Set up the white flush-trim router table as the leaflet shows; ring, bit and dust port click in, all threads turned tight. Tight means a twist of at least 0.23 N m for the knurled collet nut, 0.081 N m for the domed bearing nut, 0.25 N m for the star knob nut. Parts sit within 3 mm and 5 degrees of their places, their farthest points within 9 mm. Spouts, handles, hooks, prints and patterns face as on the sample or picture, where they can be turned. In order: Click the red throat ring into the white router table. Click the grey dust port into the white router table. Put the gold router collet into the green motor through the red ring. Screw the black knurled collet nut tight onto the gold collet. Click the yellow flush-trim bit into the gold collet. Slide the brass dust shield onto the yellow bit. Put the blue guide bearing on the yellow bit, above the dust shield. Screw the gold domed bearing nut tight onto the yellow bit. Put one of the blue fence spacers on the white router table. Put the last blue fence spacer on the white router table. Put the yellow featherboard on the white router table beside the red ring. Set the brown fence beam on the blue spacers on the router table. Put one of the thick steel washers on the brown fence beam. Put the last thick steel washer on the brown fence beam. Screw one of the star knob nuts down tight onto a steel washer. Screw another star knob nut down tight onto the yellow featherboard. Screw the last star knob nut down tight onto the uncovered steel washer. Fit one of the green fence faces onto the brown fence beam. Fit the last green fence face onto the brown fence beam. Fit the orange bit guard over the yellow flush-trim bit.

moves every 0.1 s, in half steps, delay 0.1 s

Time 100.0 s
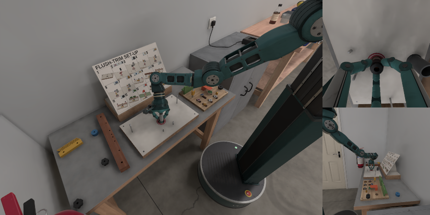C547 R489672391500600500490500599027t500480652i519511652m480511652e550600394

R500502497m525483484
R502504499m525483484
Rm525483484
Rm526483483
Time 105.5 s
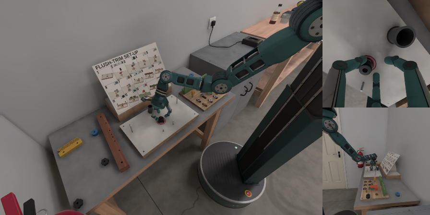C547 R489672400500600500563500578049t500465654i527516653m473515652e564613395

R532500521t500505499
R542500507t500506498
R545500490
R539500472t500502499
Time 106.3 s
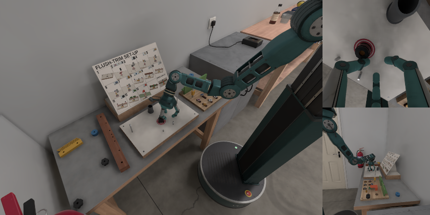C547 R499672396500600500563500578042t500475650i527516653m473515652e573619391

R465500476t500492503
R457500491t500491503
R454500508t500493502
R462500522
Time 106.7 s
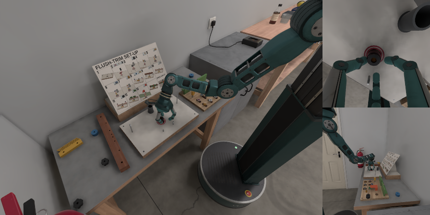C547 R492672393500600500562500578048t500466653i527516653m473515652e567616391

R474500533
R492500537t500502500
R508500536t500503499
R523498528t500504499
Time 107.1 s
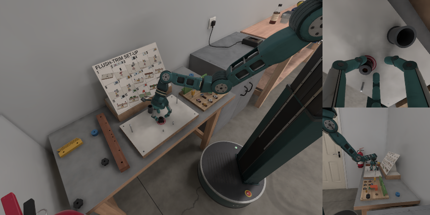C547 R489672400500600500563500578049t500465654i527516653m473515652e564613395

R532500521t500505499
R540502508t500507498
R550502494t500510497
R550504474t500512497
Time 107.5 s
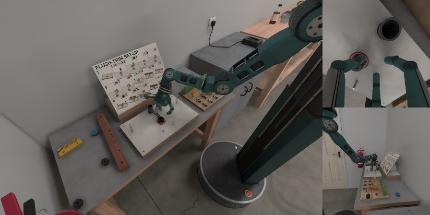C547 R493672404497600501565501576053t500458654i527516653m473515652e569616395

R550504457t500516496
R547504442t500518496
R540504429t500519495
R513490491501500502500t500516495i501501500m498501500 B500500500
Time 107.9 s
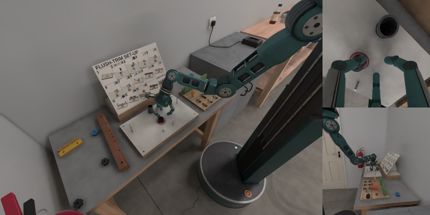C547 R492672402496600504569500572045t500469653i527516653m473515652e572618392

R519490499t500512495
Rt500510496
Rt500495502
Rt500490503
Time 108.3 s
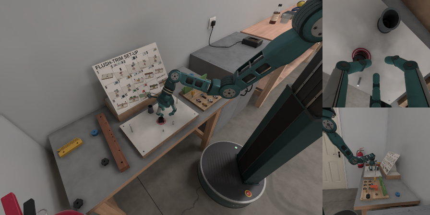C547 R495670401495600504568501573042t500477649i528516653m472516652e572619392

R491504509t500491503i499499500m501499500
R497502502500500500500t500491503
R501498494t500492503
Rt500492502
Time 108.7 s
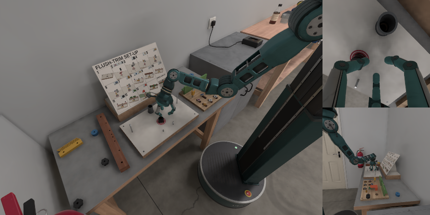C547 R494671403495600504569501573045t500472652i527516653m473516652e572619393

R500500490t500492502
hold
R500502493t500492502
R499502491
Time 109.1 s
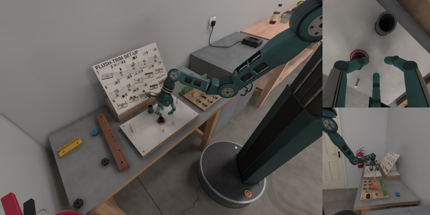C547 R494670403495600504569501573045t500471652i527516653m473516652e572619393

R493498483499498498500t500491503
R486492473496498495500
R479486464494498495500t500489503
R474482454494500495500t500486503
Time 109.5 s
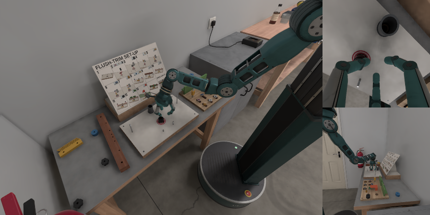C547 R492669401497600503569500573042t500475651i527516653m473516652e569617393

R478484452494498495500t500484503
R480486465496500495500t500494501
R487490482498500497500t500505499
R493496497t500508498
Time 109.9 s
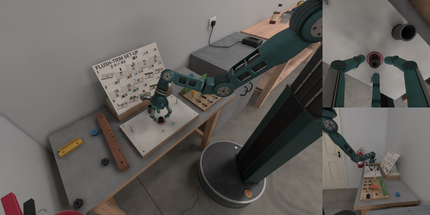C547 R488666392500600500568500573051t500462654i527516653m473516652e564614391

hold
R500500503t500503499
hold
R504498495t500501500
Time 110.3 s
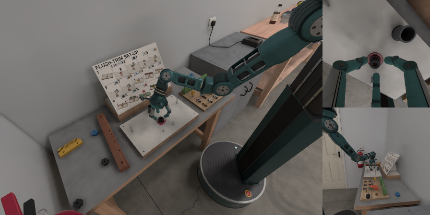C547 R488666393500600500568500573047t500468652i527516653m473516652e564613391

R509496491500498500500
R510496493500470500500
R505498496500436500500
R500498500500414500500
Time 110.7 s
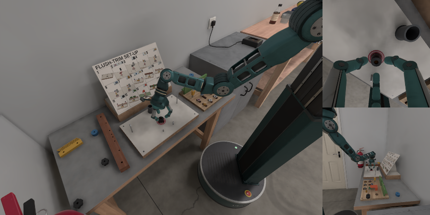C547 R489665392500600500551500586046t500469652i527516653m473516652e562612392

R497500500499410498500
R497500500499410498500
R500498500500412500500
R500498500498438501500
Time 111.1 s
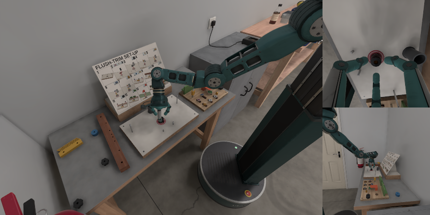C547 R489665392500600500488500599046t500469652i527516653m473516652e551601394

hold
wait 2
R500500500500500500500
hold
R500504500
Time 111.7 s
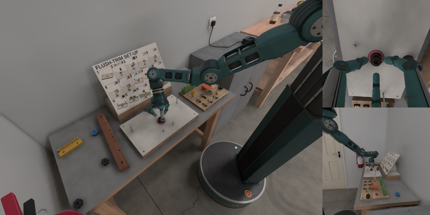C547 R489665392500600499476501597046t500469652i527516653m473516652e548598394

R500518500
R500530500
R500536500
R500530500
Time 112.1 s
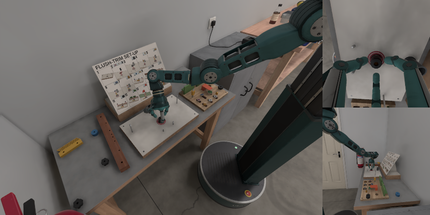C547 R489670392500600500476501597046t500469652i527516653m473516652e547596395

R500516500501500502500
R500504500
hold
Rt500504500i496498500m503498500
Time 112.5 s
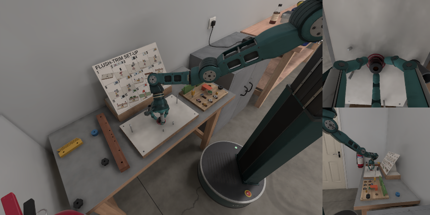C547 R489673392500600500476500597046t500469652i527516653m473516652e547596395

Rt500505500i495497500m504498500
Rt500505500i495497500m504498500
Rt500505500i495497500m504498500
Rt500505500i495497500m504498500
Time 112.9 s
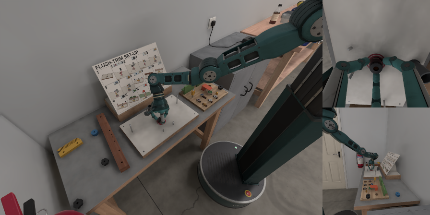C547 R489673392500600500476500597036t500474652i522513653m476514652e547596395

Rt500505500i495497500m504498500
Rt500501500i495497500m504498500
Rt500503499i496498498m503498499
Rt500511495i486492492m513493493
Rt500519491i477487485m522487487
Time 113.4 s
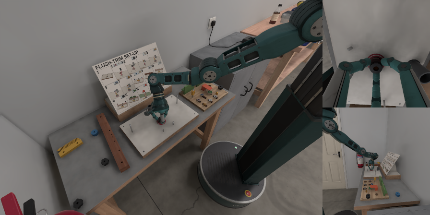C547 R489673392500600500476500597030t500477653i519511653m479512653e547596395

Rt500522488i473484482m526485484
Rt500521489i474485483
Rm525486485
Rt500516493i479488488m519489489
Rt500514494i481489490m517490491
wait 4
Rt500516493i480488489m518489490
hold
hold
R500498500500506500500
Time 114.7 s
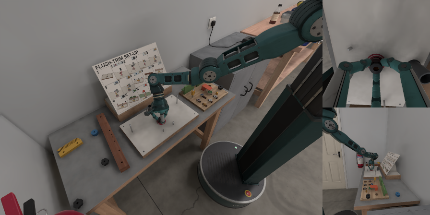C547 R489673392500600500476500597027t500478652i518510652m480511652e547596395

R498498501502538499500
R498498501500572500500
R501498502500596500500t500519491i477486486m522487487
R501498502500608500500t500521490i475485484m525485485
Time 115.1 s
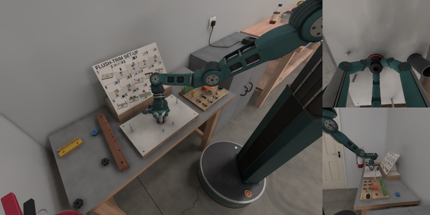C547 R489673392500600500520500598027t500478652i518510652m480511652e556606393

R500498500500614500500t500523488i472483481m527484483
R500498500500616500500i472483481
R502498499498590501500i473483481
R501498494500546503500i475485483m528483482
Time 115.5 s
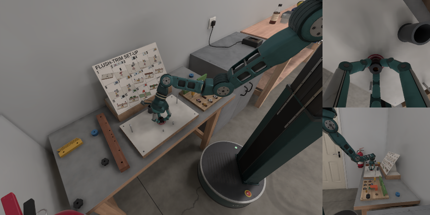C547 R489673392500600499580500560026t500478652i516509652m480512652e568616389

Rm528483481
hold
Rt500522489i475485483m527483483
Rt500511495i487492493m514492493
Rt500499500i499500500m500500501
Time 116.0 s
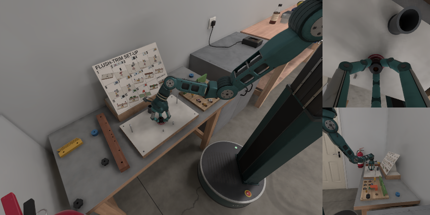C547 R489673392499600500583500556027t500479652i517510652m480512652e569617389

Ri501500500m499500500
Rt500498500i501500500m499501500
Rt500498500i501501499m499501499
Rt500497500i502501499m498501499
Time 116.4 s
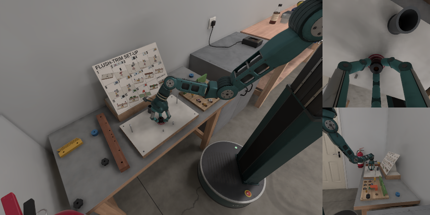C547 R489672392500600500584500554032t500476652i520511653m477513653e569617388

Rt500494500i508505499m494503499
Rt500494500i509505500m495503500
Ri506503500m497501500
hold
